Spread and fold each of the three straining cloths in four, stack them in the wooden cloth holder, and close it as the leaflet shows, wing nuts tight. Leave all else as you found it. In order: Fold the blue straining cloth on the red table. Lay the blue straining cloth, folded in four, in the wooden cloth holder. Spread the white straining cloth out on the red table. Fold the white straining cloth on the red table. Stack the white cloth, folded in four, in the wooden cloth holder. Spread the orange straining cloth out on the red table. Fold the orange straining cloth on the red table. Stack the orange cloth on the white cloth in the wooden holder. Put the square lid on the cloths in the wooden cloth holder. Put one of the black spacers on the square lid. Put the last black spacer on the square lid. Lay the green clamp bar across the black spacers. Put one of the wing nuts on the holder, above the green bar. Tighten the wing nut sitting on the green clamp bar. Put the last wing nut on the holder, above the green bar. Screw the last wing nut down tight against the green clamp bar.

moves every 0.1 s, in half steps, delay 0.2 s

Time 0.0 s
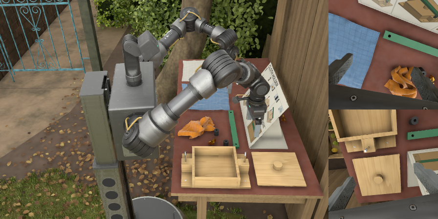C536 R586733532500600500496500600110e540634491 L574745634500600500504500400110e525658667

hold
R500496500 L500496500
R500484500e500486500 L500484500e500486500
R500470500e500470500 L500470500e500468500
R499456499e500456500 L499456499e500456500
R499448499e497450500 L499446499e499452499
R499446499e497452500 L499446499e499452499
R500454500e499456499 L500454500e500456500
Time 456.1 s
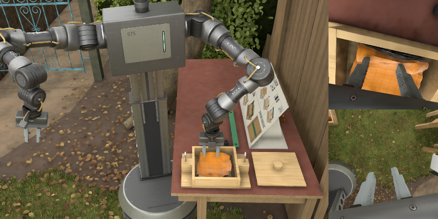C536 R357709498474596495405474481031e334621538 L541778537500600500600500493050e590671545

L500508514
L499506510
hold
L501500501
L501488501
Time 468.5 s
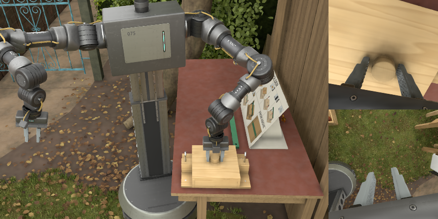C536 R357709498474596495405474481031e334621538 L544772522500600500600500494052e589666543

hold
L501488501
L501474501
L501460501
L504452507500500500497
L512452528
L524460553500502500494
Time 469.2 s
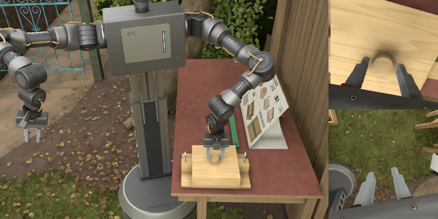C536 R358709498474596495405474481031e334621538 L544766523500600500600500494052e590663543

L532476571
L536494575
L537506580e545502546
L537512583500500500496e544506550
L537514583
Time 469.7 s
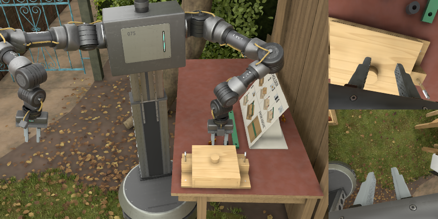C536 R358709498474596495405474481031e334621538 L551760538500600499600500493046e601658551

L534518577
L530524567
L525532555
L522542546
L519548538500500500497
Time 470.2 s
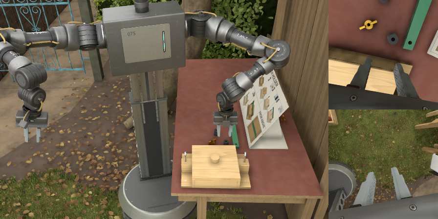C536 R358709498474596495405474481031e334621538 L560765557500600499600500493042e612662565

L515542528
L509530517500500500500
L504516507
L501506501
hold
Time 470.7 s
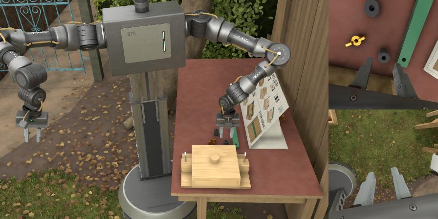C536 R358709498474596495405474481031e334621538 L564774565500600500600500493039e615669574

hold
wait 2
L500508500
L500518500
L500528500
L500534500
